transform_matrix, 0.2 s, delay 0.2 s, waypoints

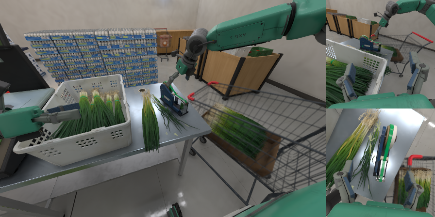R 606 -292 292, 41 10 -91, 23 -97 0, 112. L 438 116 351, 28 -94 -18, -87 -33 37, 116. Base. Head -20 40. Camera 123 -30 557, 72 -27 -64, -35 -94 0
right matrix: 0.883 0.227 0.411 0.606 0.206 -0.974 0.097 -0.292 0.422 -0.001 -0.907 0.292; gripper: 0.112
left matrix: 0.410 -0.868 0.281 0.438 -0.048 -0.328 -0.943 0.116 0.911 0.373 -0.176 0.351; gripper: 0.116
base: 0.000 0.000 0.000
head: -0.354 0.691

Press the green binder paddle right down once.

right matrix: 0.881 0.228 0.414 0.602 0.206 -0.974 0.098 -0.301 0.425 -0.001 -0.905 0.262; gripper: 0.037
left matrix: 0.409 -0.868 0.281 0.439 -0.048 -0.328 -0.944 0.115 0.911 0.372 -0.175 0.351
